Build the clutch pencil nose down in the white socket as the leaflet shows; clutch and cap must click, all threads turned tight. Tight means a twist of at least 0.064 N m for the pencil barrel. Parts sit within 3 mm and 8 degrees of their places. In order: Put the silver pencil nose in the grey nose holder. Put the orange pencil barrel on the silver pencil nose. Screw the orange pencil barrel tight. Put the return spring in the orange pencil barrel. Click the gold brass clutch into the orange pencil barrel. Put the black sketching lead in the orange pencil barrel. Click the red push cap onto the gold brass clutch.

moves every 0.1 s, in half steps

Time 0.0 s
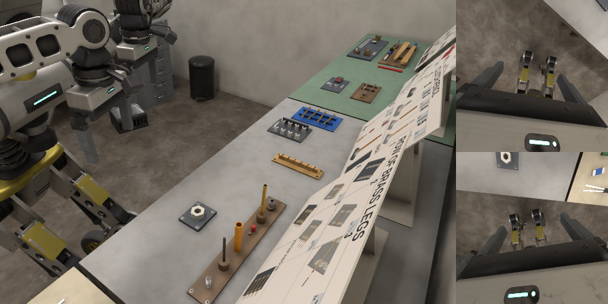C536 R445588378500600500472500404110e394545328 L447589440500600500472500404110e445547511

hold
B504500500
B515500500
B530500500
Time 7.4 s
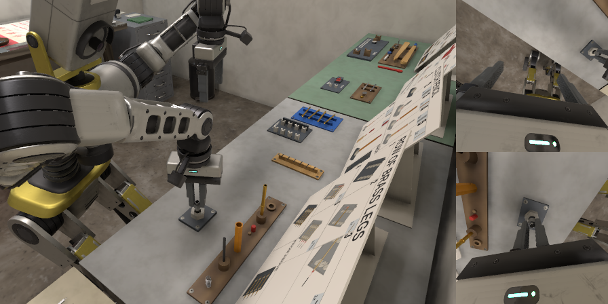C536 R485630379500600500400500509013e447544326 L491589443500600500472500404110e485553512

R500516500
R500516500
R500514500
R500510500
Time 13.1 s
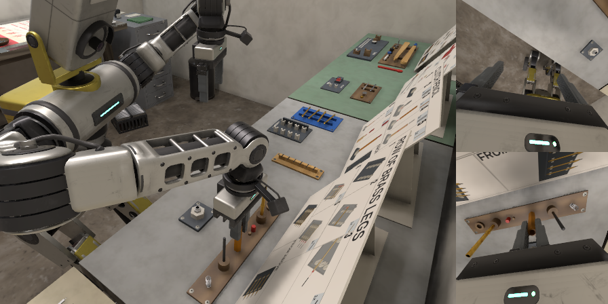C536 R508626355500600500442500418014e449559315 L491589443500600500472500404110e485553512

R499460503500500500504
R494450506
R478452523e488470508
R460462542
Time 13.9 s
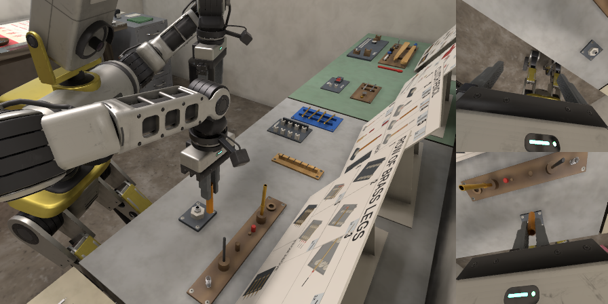C536 R491615372500600500442500418014e445550318 L491589443500600500472500404110e485553512

R452516549
R467518533500500500500
R483516519
hold
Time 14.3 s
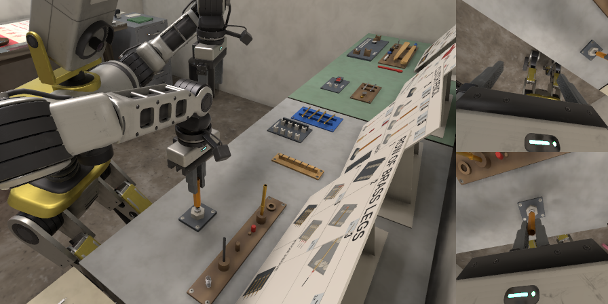C536 R485618379500600500442500418014e446548320 L491589443500600500472500404110e485553512

hold
hold
R500504500
R500510500
R500512500
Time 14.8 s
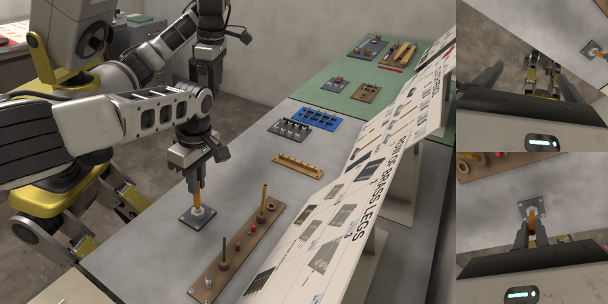C536 R485619379500600500442500418014e446548320 L491589443500600500472500404110e485553512

R500510500
R500508500
R500506500500508500500
R500502500500546500500
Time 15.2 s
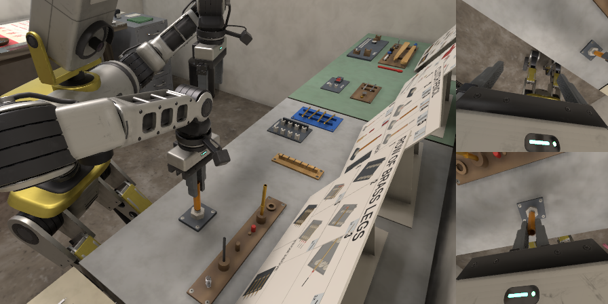C536 R485621379500600500440500420014e447549320 L491589443500600500472500404110e485553512

R500502500500588500500e492476513
R500504500500608500500
R500502500500612500500e488468521
R500502500500614500500
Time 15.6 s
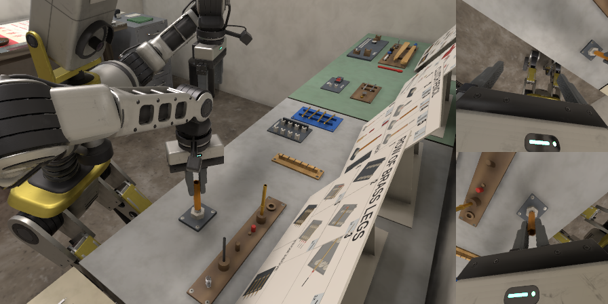C536 R485621379500600500402500479014e445543324 L491589443500600500472500404110e485553512

R500502500500614500500e486466526
R500502500500612500500
R500502500499612498500
R500502500499612498500e485466535
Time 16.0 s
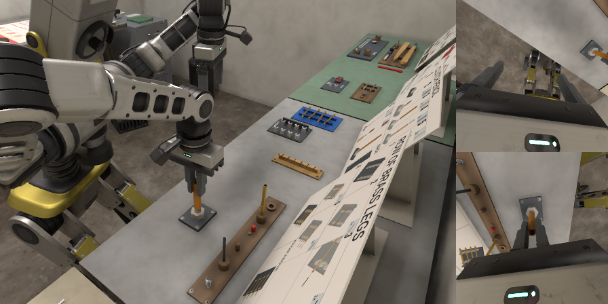C536 R485621379500600500420500559014e442536329 L491589443500600500472500404110e485553512

R500502500500612500500e490476525
R502502499500612500500e498492511
R502502499500612500500e502502499
R500502500499612498500e502502499
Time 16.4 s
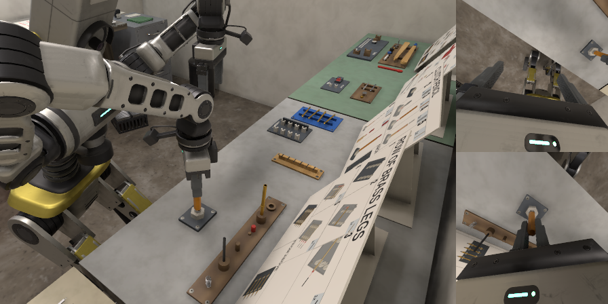C536 R485621379500600500490500600014e440533332 L491589443500600500472500404110e485553512

R500502500499612498500e501498502
R502502499500612500500e501498502
R502502499500612500500e501500502
R502502499500614500500e502504499
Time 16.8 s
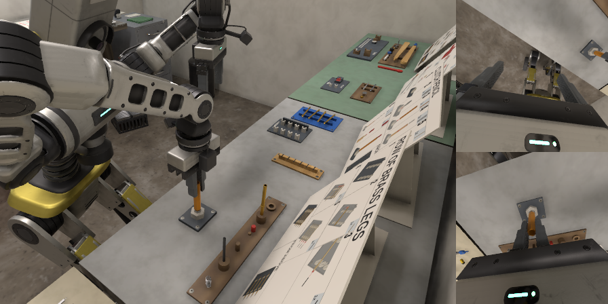C536 R485621379500600500559500581014e440533333 L491589443500600500472500404110e485553512

R500502500500612500500e500500500
R500502500500612500500e501498502
R500502500500608500500
R500502500500588500500
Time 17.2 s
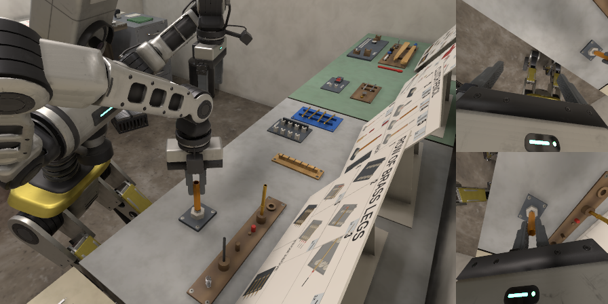C536 R485621379500600500600500500014e440532334 L491589443500600500472500404110e485553512

R500502500500562500500
R500502500500532500500
hold
hold
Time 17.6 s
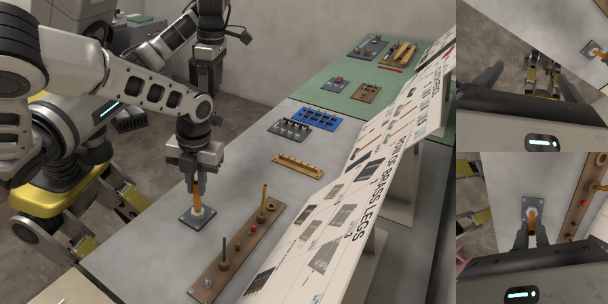C536 R485621379500600500596500472014e439530337 L491589443500600500472500404110e485553512

R500502500500498500512
hold
hold
hold
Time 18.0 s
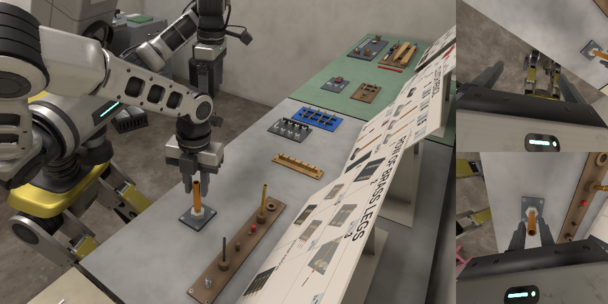C536 R485621379500600500596500472026e439530337 L491589443500600500472500404110e485553512

R500500500500492500500
R500500500500454500500
R500500500500412500500
R500500500500392500500
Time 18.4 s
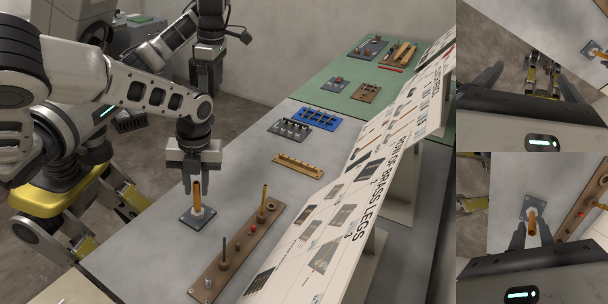C536 R485621379500600500600500505026e440533333 L491589443500600500472500404110e485553512

R500500500500388500500
R502500499500388500500
R502500499500388500500
R500500500500388500500
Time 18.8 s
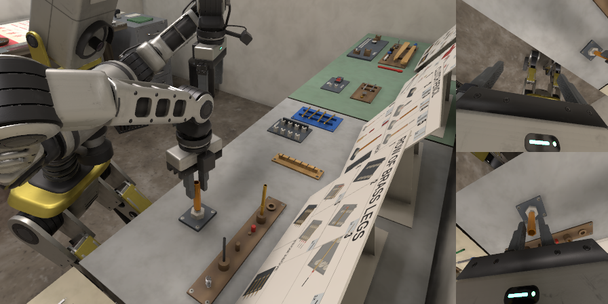C536 R485621379500600500563500578026e444541326 L491589443500600500472500404110e485553512

R500500500500388500500e510528481
R500500500500388500500
R500500500500388500500
R500500500500388500500
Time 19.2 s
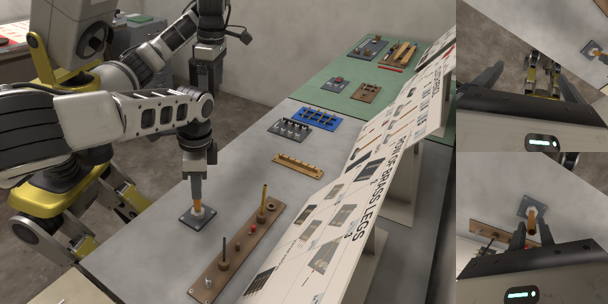C536 R485621379500600500484500599026e446547321 L491589443500600500472500404110e485553512

R500500500500388500500e510524486
R500500500500388500500
R500500500500388500500
R500502500500388500500
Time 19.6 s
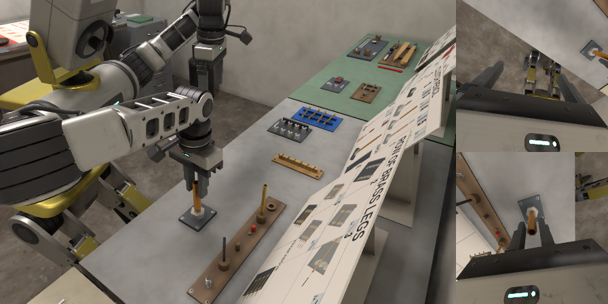C536 R485621379500600500416500554026e448553318 L491589443500600500472500404110e485553512

R500502500500388500500e506522492
R498500501500388500500
R498500501500388500500
R500500500500388500500e508522493
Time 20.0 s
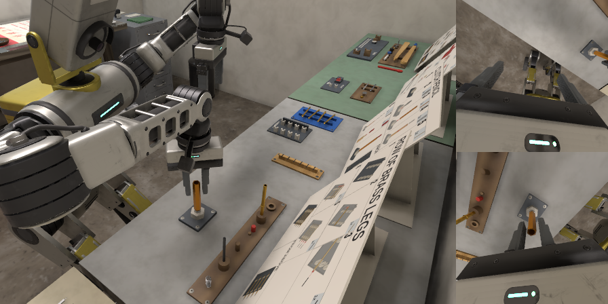C536 R485621379500600500401500484026e450559316 L491589443500600500472500404110e485553512

R502500499500388500500
R500500500500388500500
R500502500498388501500e506518498
R500500500498388501500
